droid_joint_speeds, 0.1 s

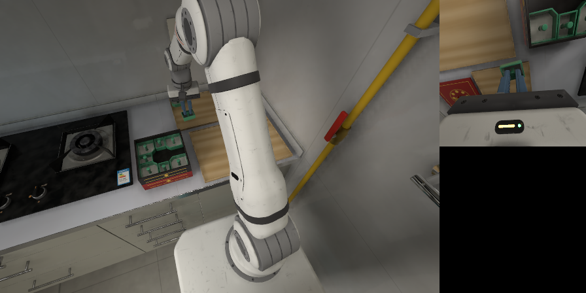R joints -6 29 100 0 50 13, 598 58 136, 1 -1 -100, 11 99 -1, 11. Torso joints 485. Base. Camera -6 126 688, 57 -19 -80, -32 -95 0

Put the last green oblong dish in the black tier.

[-0.32, -0.37, 0.61, 0.00, -0.23, 0.23, 0.94, 0.000, 0.000, 0.000, 0.00]
